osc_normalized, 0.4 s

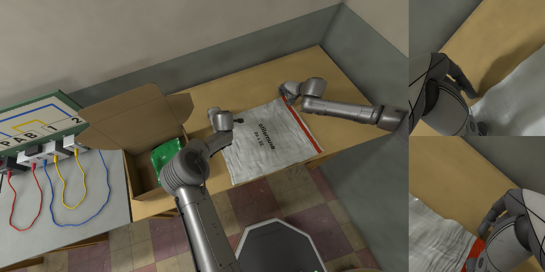R 818 -272 828, 1 0 -100, 100 7 1, 23, tips 15 23 122, 17 78 123, 7 47 80, -11 43 71. L 808 115 826, 1 16 -99, -100 3 -1, 23, tips 15 -23 122, 17 -78 123, 6 -47 80, -11 -43 72. Base. Camera 339 206 1693, 43 -1 -90, -28 -95 -12

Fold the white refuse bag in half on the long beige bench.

[-0.008, 0.002, -0.042, 0.000, 0.000, 0.000, 0.60, 0.004, 0.021, 0.001, 0.005, -0.017, 0.001, 0.000, 0.000, 0.000, 0.000, 0.000, 0.000, -0.010, 0.001, -0.036, 0.003, 0.003, 0.002, 0.61, 0.003, -0.020, -0.003, 0.007, 0.017, -0.002, 0.000, 0.000, 0.000, 0.000, 0.000, 0.000, 0.000, 0.000, 0.000]
